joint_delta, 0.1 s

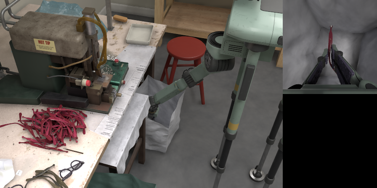R joints 64 41 -115 43 -149 43 116, 610 -288 156, 9 -34 -94, -100 -2 -9, 8. Torso joints 525. Camera 193 1242 1807, 23 -71 -67, -95 -30 0

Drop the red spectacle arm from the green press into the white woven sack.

R499499503500499502498493 T495
